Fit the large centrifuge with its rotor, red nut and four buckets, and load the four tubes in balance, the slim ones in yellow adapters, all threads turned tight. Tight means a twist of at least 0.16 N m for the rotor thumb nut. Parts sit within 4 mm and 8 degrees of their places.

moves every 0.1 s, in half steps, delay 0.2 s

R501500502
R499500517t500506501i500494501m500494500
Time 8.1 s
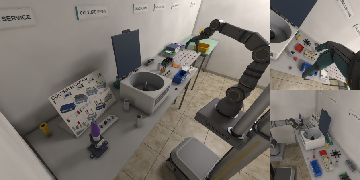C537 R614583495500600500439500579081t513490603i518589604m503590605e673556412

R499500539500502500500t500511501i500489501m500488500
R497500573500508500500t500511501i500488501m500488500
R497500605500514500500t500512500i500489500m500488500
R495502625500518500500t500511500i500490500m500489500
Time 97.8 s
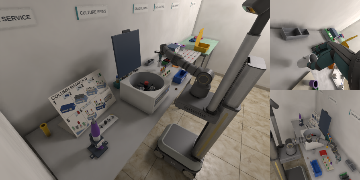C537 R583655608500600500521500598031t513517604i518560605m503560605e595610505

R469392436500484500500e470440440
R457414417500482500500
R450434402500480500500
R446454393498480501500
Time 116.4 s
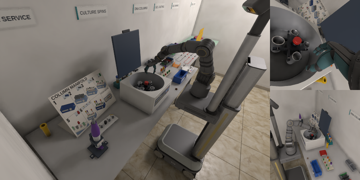C537 R542638498501600501401501485051t512508605i517571606m503571605e611564445

R512498619498500501500e442534573
R510510618498498501500e443542581
R505520615e448548586
R496532607498498501500e451556589
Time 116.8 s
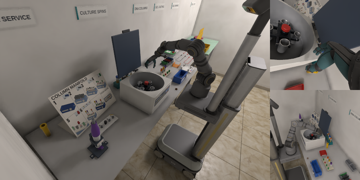C537 R543636516501600500401501485051t512508605i517571606m503571605e602568456

R484544601e458564590
R465554587500498500500e462570584
R450562571501496502500e466576577
R435564542502494501500
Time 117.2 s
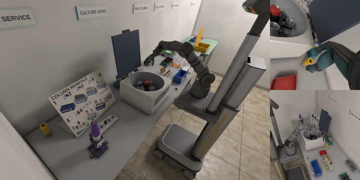C537 R542642537501600498401501483051t512508605i517571606m503571605e593577471

R432564518503494503500
R444558500503494503500
R463550494
R484532494502498501500
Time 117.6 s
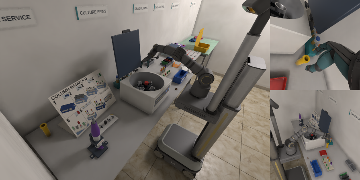C537 R533652544501600498402501480051t512508605i517571606m503571605e587590482

hold
hold
hold
hold
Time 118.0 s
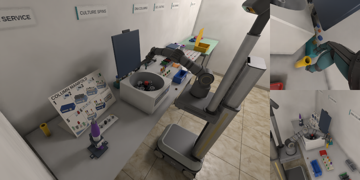C537 R528659543500600500402500479051t512508605i517571606m503571605e586594483

R500520500t500501500
R500538500t501507500i500496500m500498500
R500550500t500502500i500499500m500499500
R502542501t501507500i500495500m500497500
R502526501t500499500i501500500m500498500
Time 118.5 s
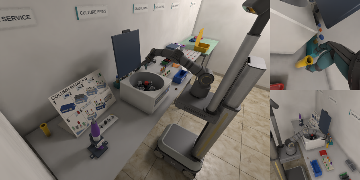C537 R528661543500600500402500479049t512509605i517570606m503571605e585595484

Rm500499500
hold
Rt500498500i500501500
hold
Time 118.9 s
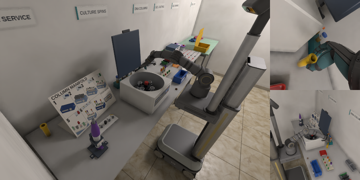C537 R528667543500600500402500479045t513511605i518568606m503569605e585597484

Rt500502500i500497500m500497500
Rt500505500i500495500m500495500
hold
Rt500505500i500495500m500495500
Rt500505500i500494500m500495500
Ri500494500m500495500
Rt500501500i500496500m500495500
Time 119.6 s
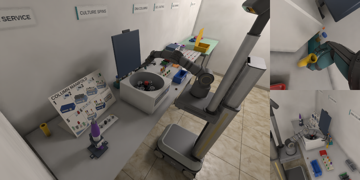C537 R528667543500600500402500479036t513515605i518564606m503564605e585597484

Rt500500499i500499499m500495500
Rt500507499i499495499m500499500
Rt501515497i499492498m500499499
R500496500t501517497i499490498m500498499
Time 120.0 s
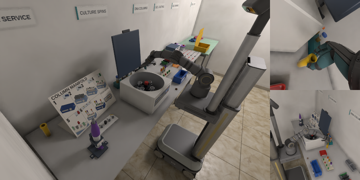C537 R528667543500600500402500479032t513515605i518560606m503559605e585597484

R500480500
R502460501i500489498m500495499e500490494
R507438504500498500500
R513426509500494500500m500495498
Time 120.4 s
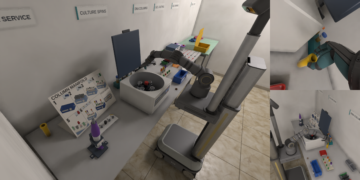C537 R528666543500600500402500479029t512518604i518560605m503560605e585596484

R525418514500488500500
R538414516500484500500
R547410503500480500500t502516496i499489497
R547408484498476501500
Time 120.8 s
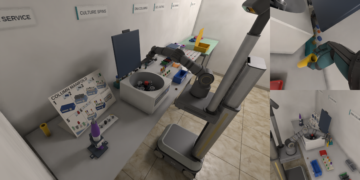C537 R530654544500600500403500476029t512517605i518559606m503559605e587592484

R546406466498472501500t502517496e522454481
R542408452500472500500i499488497
R538408439499470498500
R534408425499468498500
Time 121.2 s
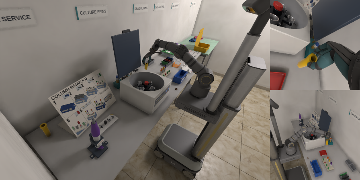C537 R538639543499600500407499463029t513518605i518559606m503559605e591585484

R530414418498468499500
R525424414498468501500
R519442409498470501500e530460445
R514456404500470500500
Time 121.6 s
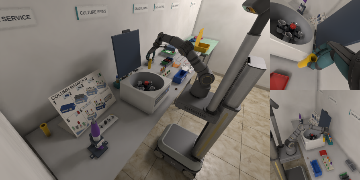C537 R544623531500600500416500446029t513518605i517559606m503559605e596575476

R507472398499470498500
R504482393499470498500
R501496391498470499500
R498504388498472501500
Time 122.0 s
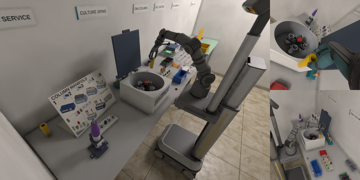C537 R547614514499600500427500432029t513518605i517559606m503559605e602568466

R497514384498470501500e543476456
R496522380500470500500
R495530378499470498500
R494538381499470498500
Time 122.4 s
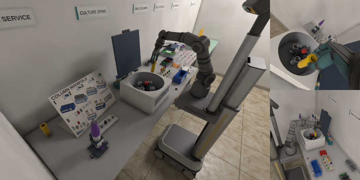C537 R547614495500600500440499420029t513518605i517559606m503559605e610563458

R496544393498474501500
R496552409498478501500
R497552440498486501500
R497550470500492500500e485506484
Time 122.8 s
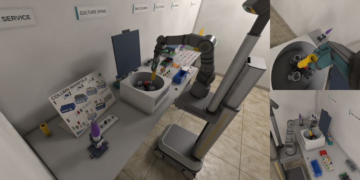C537 R546621474500600500455500410029t513518605i517559606m503559605e617560453

R500532492t501517496
R500516500
hold
hold
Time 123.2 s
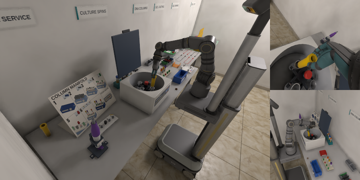C537 R545629465500600500461500408029t513518605i517559606m503559605e616560451

hold
R501506502498500499500
R500516500
R500524500497500497500
R500524500497500497500
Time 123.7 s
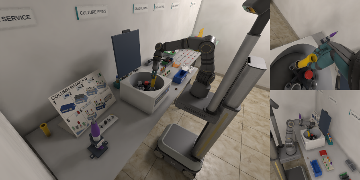C537 R546630465500600499461499408029t512518605i517559606m503559605e615560451

R501526502
R501532502
R501542502
R501552502
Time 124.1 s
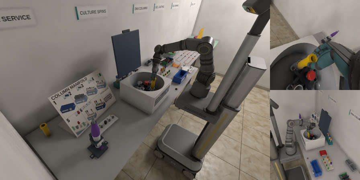C537 R546634465502600497461498408029t512518605i517559606m503559605e612562450

R500558500
R501560502e468520491
R501554502e470520490
R501548502e472520491
